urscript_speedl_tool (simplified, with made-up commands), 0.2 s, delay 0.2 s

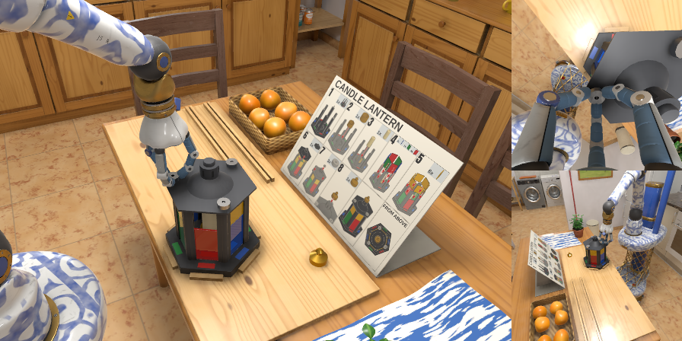R -154 559 700, 7 100 -1, 81 -6 -59, 18, tips 0 -18 144, 16 8 144, -13 7 144. Base. Camera 763, 2 61 79, 100 -3 0

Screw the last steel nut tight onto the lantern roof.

speedl(in_tool([-0.003, -0.002, 0.003, 0.00, 0.00, 2.07]), a=5)
rq_move(250)
set_thumb([0.002, -0.013, 0.006])
set_index([0.017, 0.009, 0.021])
set_middle([-0.016, 0.005, 0.015])
set_base([0.000, 0.000, 0.00])
